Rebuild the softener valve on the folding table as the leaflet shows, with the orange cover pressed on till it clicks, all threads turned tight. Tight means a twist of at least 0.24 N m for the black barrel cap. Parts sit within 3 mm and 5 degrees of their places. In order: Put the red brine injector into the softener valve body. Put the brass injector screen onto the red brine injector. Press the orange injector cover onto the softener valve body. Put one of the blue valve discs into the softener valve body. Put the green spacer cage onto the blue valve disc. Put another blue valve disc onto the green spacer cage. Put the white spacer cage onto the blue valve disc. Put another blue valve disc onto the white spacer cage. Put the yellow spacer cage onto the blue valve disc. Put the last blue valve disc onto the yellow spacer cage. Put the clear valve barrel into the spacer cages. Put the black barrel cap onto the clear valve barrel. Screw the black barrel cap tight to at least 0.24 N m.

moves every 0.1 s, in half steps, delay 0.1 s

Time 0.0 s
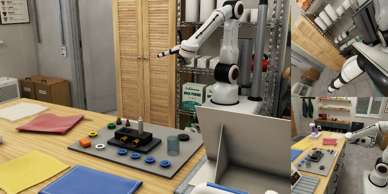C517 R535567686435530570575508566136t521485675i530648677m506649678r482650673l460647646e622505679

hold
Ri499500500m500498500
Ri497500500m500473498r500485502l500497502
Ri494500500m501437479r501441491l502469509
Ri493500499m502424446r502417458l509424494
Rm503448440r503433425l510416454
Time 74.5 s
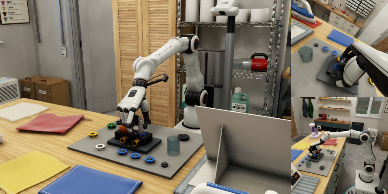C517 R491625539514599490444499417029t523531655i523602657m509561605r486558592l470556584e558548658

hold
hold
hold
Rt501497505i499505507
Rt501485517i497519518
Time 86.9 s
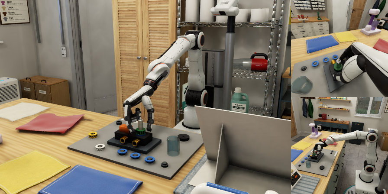C517 R491623540513587452404500472031t521530676i522603678m509561602r486557587l469555579e568545669

R500494503m500501503r500498504
R500482500500498500500r500500503l500500502
R501466496500492500500r500501502l500501502
R504458477498482499500m500500501r500501502
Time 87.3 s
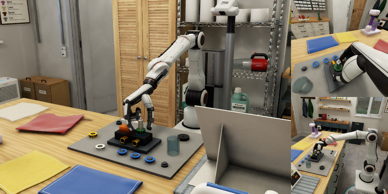C517 R491619539515587452405500470031t521530676i522603678m509562605r486556592l470554583e568545669

R506460456497470497500r500501502l501501502
R507480443497462497500
R507496440494460498500
R508510438493458496500
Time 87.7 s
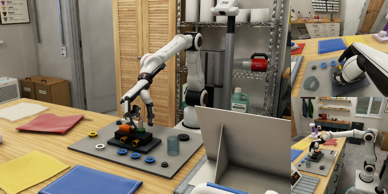C517 R494615528528586457416501446031t521530676i522603678m509561605r486557594l470555585e561547661

R506522437493456496500
R506534437493454496500
R508544441494456495500
R507550448494462495500
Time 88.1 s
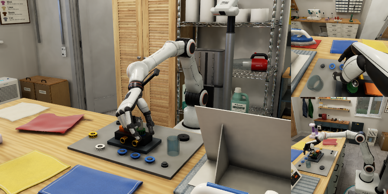C517 R496622515543584468439501421031t521530676i522603678m509561605r486557594l470555585e548556646

R506546463494472495500
R504534477494482495500
R502518491
hold
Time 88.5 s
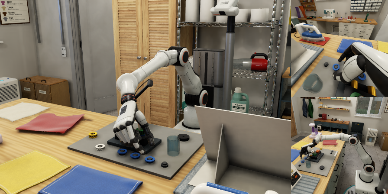C517 R497630509550582473452501412031t521530676i522603678m509561605r486557594l470555585e541563638

hold
hold
hold
hold
hold
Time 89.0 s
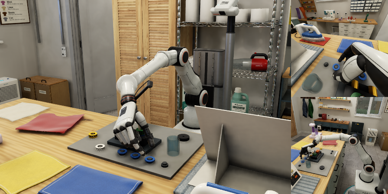C517 R497630509550582472451500413031t521530676i522603678m509561605r486557594l470555585e541563638

R505504488
R508510475
R511524475
R506532484
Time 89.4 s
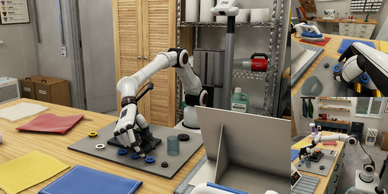C517 R499633505550582473452501413031t521530676i522603678m509561605r486557594l470555585e540565635

R502530494499500502500
R500520500
R502510501
hold
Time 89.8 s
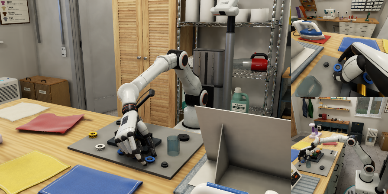C517 R499638504550582472452500412031t521530676i522603678m509561605r486557594l470555585e540566634

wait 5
Rt500505500i500494499
Ri500494500
hold
Rt500505500i500496500
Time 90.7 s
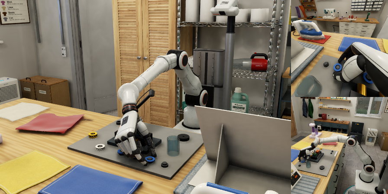C517 R499638504550582473452500412026t522533677i522599678m509561605r486557594l470555585e540566633

Ri500494500
Rt499505500i499494500
Rt499506500i499494500
Rt499502499i499498499
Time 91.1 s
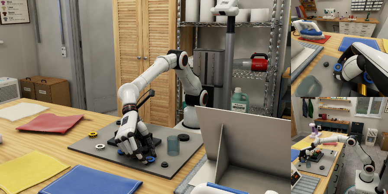C517 R499638504550582473452500412022t522535677i521594679m509561605r486557594l470555585e540566633

Rt500505498i501495498m500500499r500500499l500500499
R500500503t500508498i501493498m500500495r500500496l500500496
Rl501500496
Rm500500495r500500496l501501496
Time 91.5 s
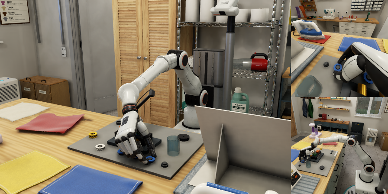C517 R499638504550582472452500412020t522535677i522591678m509562602r486557591l470555582e540566634

Rt499507499m500500496r500500496l501501496
Rm500500496r500500496
Rm500500496r499501496l500501497
R500492500m500500496r499501496l500501497
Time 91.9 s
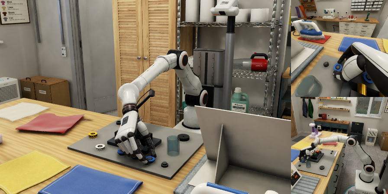C517 R499638504550582472452500413020t522535677i522592678m509562597r486557586l470557578e540566634

R500478503500502500500
R501460508500508500500i501495499m500501497r500502498l500501498
R500446516500518500500t500505499i500497499m500501500l500501500
R498434527500528500500m500500502r500501501l500500502
